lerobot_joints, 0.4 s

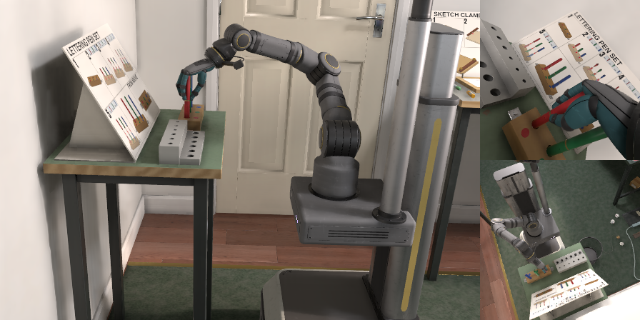R joints 90 59 120 105 -59 57 10, 488 -33 91, 22 7 -97, 91 35 23, 6, tips 12 31 104, 18 51 106, 2 47 105. Torso joints 266. Base. Camera 371 1404 472, -2 -93 -37, -100 1 4
{"j1.pos": 90.5, "j2.pos": 58.8, "j3.pos": 120.2, "j4.pos": 105.2, "j5.pos": -58.8, "j6.pos": 56.7, "j7.pos": 9.7, "grip.pos": 7, "thumb_x.pos": 11.7, "thumb_y.pos": 30.8, "thumb_z.pos": 103.8, "index_x.pos": 18.0, "index_y.pos": 51.2, "index_z.pos": 105.5, "middle_x.pos": 2.5, "middle_y.pos": 47.2, "middle_z.pos": 105.1, "t1.pos": 266.0, "forward.pos": 0.0, "left.pos": 0.0, "turn_left.pos": 0.0}

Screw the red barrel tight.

{"j1.pos": 77.4, "j2.pos": 74.3, "j3.pos": 119.9, "j4.pos": 92.4, "j5.pos": -50.6, "j6.pos": 71.0, "j7.pos": -23.2, "grip.pos": 0, "thumb_x.pos": 12.7, "thumb_y.pos": 45.6, "thumb_z.pos": 97.9, "index_x.pos": 17.0, "index_y.pos": 40.6, "index_z.pos": 101.3, "middle_x.pos": 3.5, "middle_y.pos": 41.7, "middle_z.pos": 102.0, "t1.pos": 265.9, "forward.pos": 0.0, "left.pos": 0.0, "turn_left.pos": 0.0}
